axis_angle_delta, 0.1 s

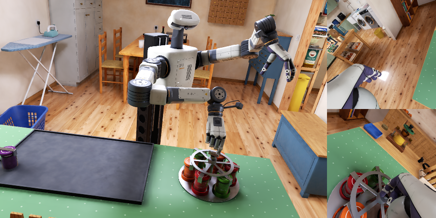R 563 -330 132, 0 0 -100, 66 -75 0, 32, tips 15 12 125, 15 75 125, 6 44 74, -10 40 66, -21 39 60. L 629 -18 415, 0 0 -100, -100 0 0, 96, tips 15 12 123, 21 -106 124, 4 -106 125, -13 -107 122, -28 -104 102. Base. Camera 919 -1147 684, -57 71 -42, 75 65 9

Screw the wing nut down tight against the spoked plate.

right position: -0.1 -2.3 -0.1; rotation: 0.00 0.00 1.00 6.5; gripper: 3.5; thumb: 0.0 0.0 0.0; index: 0.1 0.6 0.0; middle: 0.0 0.0 0.0; ring: 0.0 0.0 -0.1; little: 0.1 0.0 -0.1
left position: 0.0 -0.1 0.0; rotation: 0.95 0.27 -0.16 0.1
base: 0.0 0.0 0.0
